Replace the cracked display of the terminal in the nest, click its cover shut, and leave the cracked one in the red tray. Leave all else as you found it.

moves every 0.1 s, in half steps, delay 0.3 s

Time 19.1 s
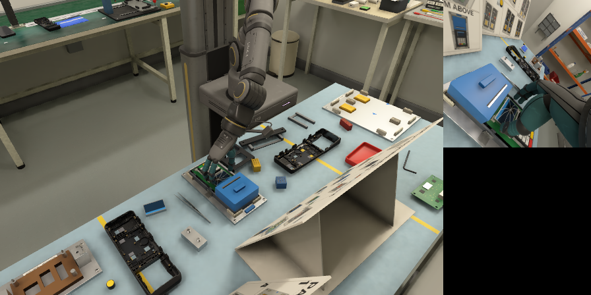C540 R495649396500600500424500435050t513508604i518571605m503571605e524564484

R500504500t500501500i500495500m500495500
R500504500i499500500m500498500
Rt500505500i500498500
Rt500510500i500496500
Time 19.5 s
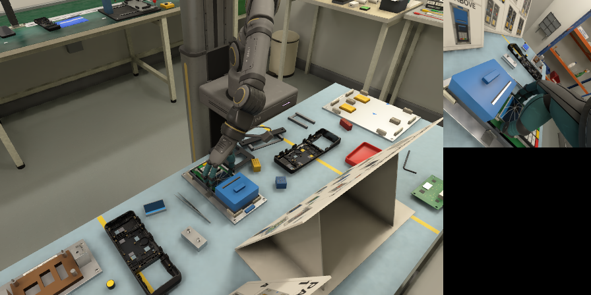C540 R495651396500600500424500435049t513508604i517570605m503570605e525565482

Rt501513499i500493500m500498500
Rm500497500
Rm500496500
Ri500492499
R501490498t500511499
R503468499
R513444501
R527430508500502500500
R557436515500504500500
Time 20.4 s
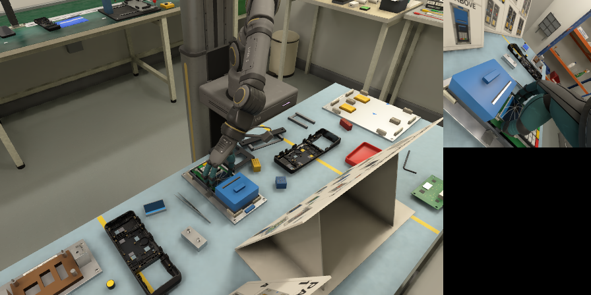C540 R495651396500600500424500435048t513510605i518569605m503570605e525565483

R588458523
R612480530500506500500
R628494533500506500500
R634498535501508498500
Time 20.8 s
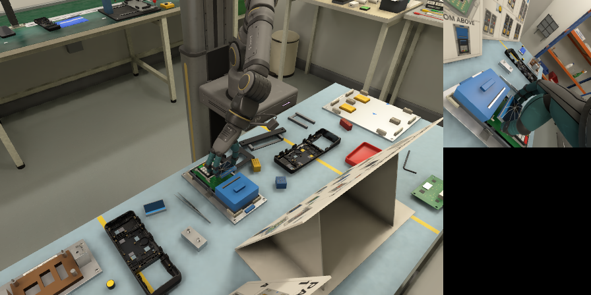C540 R499641397500600500424500435048t512509605i518569605m503570606e525562488

R635500536503506499500
R635500536502506501500
R636500534502506501500
R638500535500506500500
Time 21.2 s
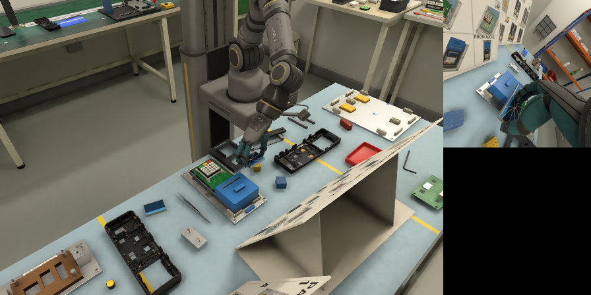C540 R519639403500600499422499438048t512509605i518569605m503570606e529560493

R637500537500506500500e538514493
R637500537500506500500
R635500536501506498500
R635500536501506498500
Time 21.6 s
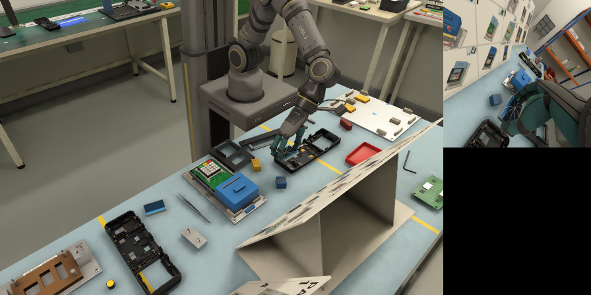C540 R542639409500600500419500441047t512509605i518569605m503570606e535562494

R635500536501506498500
R636500534500506500500
R634500533500506500500
R627500530500506500500
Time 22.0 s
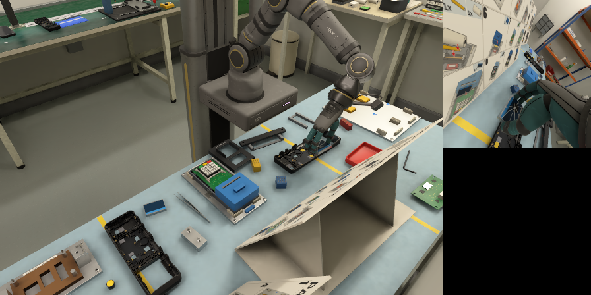C540 R565639415500600500417500444047t512509605i518569605m503570606e543565492

R610502524
R583510516501504498500
R556526508
R534542503
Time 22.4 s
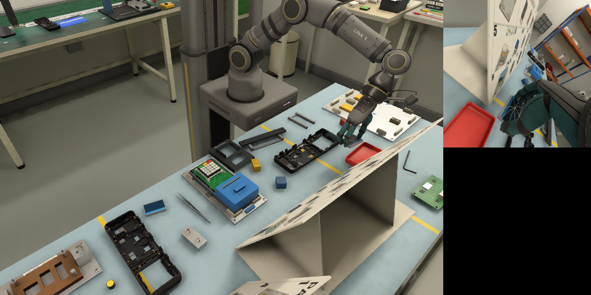C540 R588639421500600500415499447047t512509605i518569605m503570606e554573490

R517556501
R507554499t502512499m500496499
R501540498500500500500
R498522499
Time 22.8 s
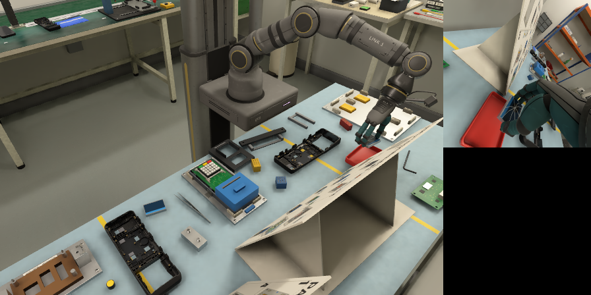C540 R600642423500600500414500449047t512509605i518569605m503570606e561582488

hold
R498502499
hold
hold
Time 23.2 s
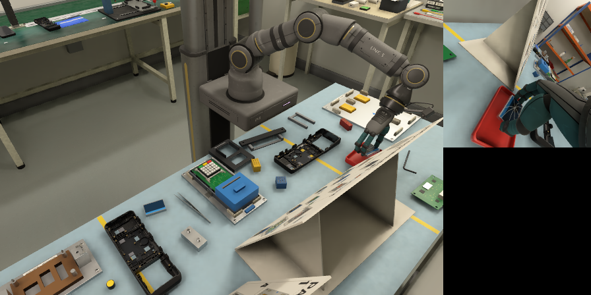C540 R601650423500600500414500449047t514509605i518569605m503570605e563585487

hold
Rt500512499
R498502499
R498518499
R497534501
R497538501
R498528499
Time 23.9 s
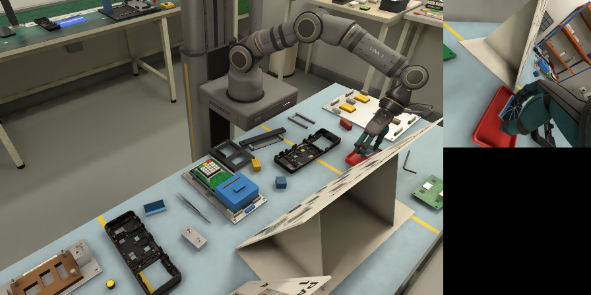C540 R601651423500600500414500449047t513509605i518569605m503570605e563585487

R498516499
R498508499t500509500i500495500m500497500
Rt500503500i500498500m500499500
R500498500t500499500i500501500m500501500
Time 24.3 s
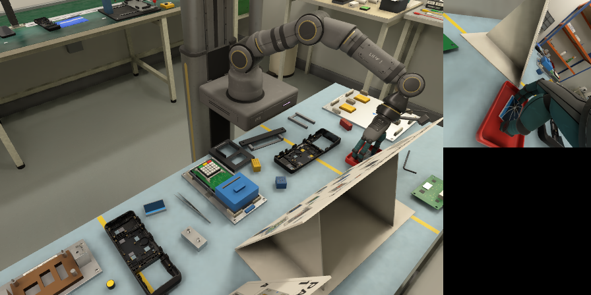C540 R601656423500600500414500449047t513509605i518569605m503570605e564586487

Rt500499500i500501500m500502500
Rt500498500i500502500m500502500
Rt500498500i500503500m500503500
Rt500497500i500503500
Rm500502500
hold
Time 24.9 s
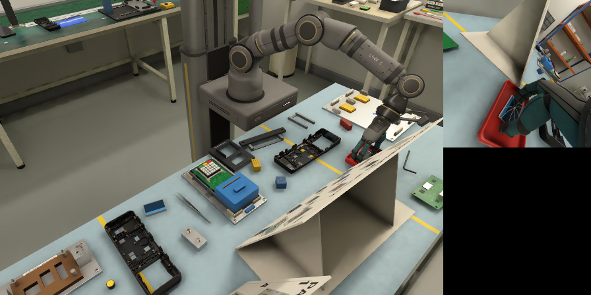C540 R601657423500600500414500449052t513507605i518571605m503572605e564586487

R498486499
R498464499
R488438497
R474416495500502500500
R449418487
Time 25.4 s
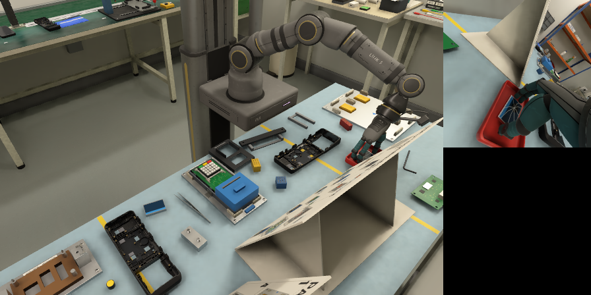C540 R601656423500600500414500449057t513505605i518574605m503574605e564586487

R418436482500504500500
R392464476
R374484473500504500500
R364494470502504501500
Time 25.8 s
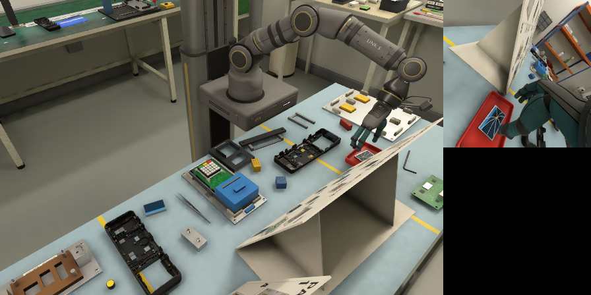C540 R596643422500600500414500449057t513505605i518574605m503574605e560580488

R359498470502504501500
R359500470502504501500
R359500470500504500500
R361500471500504500500
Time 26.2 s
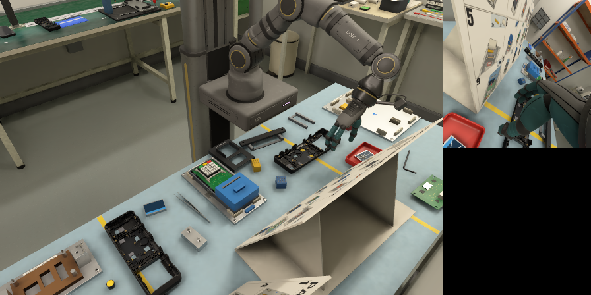C540 R575640417500600500413500451057t513505605i518574605m503574605e550570490

R359498470499504502500
R361498471499506502500
R359500470
R359500470500504500500
